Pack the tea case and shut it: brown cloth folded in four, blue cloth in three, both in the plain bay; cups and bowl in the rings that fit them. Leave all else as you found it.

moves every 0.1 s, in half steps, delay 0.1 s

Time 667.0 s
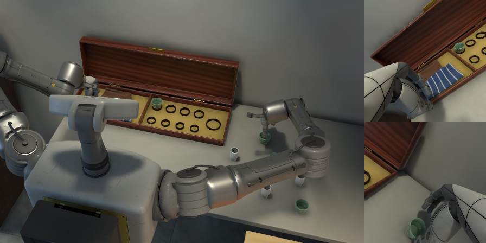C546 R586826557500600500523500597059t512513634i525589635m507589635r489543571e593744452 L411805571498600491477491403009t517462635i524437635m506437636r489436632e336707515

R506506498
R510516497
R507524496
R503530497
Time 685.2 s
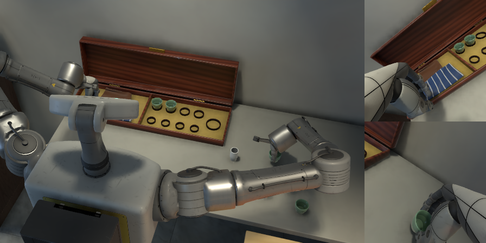C546 R593830528500600500540500592040t514521634i525577635m506577635r489546560e600735431 L411805571498600491477491403009t517462635i524437635m506437636r489436632e336707515

R458444529500498500500t500515497e493478527
R456462534500496500500t500515497e492490536
R452478535t500515497
R451490533500498500500t499515497
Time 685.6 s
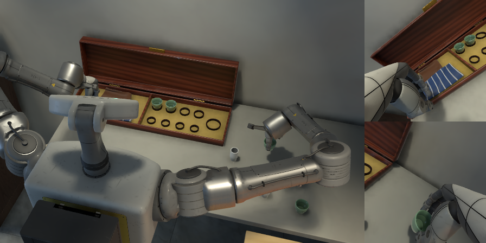C546 R586820534500600501538499592040t514521634i525577635m506577635r489546560e599730435 L411805571498600491477491403009t517462635i524437635m506437636r489436632e336707515

R450496535500496500500t499515497
R450498535t499515497
R447498539500496500500t499515497
R445498539t499515497
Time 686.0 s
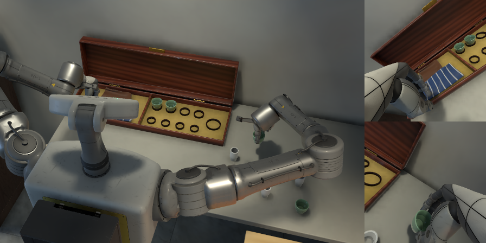C546 R576819542500600500536500593040t514521634i525577635m506577635r489546560e597733443 L411805571498600491477491403009t517462635i524437635m506437636r489436632e336707515

R443498540t499515497
R443498542500498500500t499515497
R442496544502496499500t499515497
R440498543502496499500t499515497
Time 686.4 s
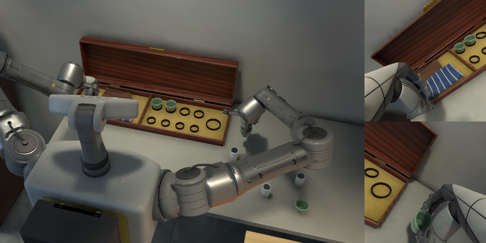C546 R564819551499600500534500594040t514521634i525577635m506577635r489546560e593736454 L411805571498600491477491403009t517462635i524437635m506437636r489436632e336707515

R440498543500496500500t499515497
R440496543500496500500t499515497
R440496545t499515497
R438498545502498499500t499515497
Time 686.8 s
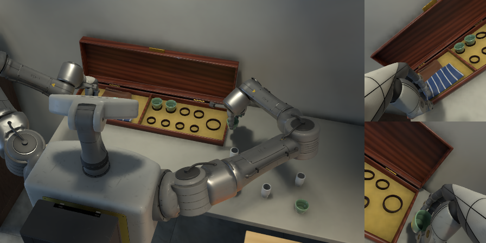C546 R550819562500600500531500595040t514521634i525577635m506577635r489546560e585739468 L411806571498600491477491403009t517462635i524437635m506437636r489436632e336707515

R438498545502496499500t498515497
R440500543t498515497
R441498542500496500500t498515497
R441498542t498515497
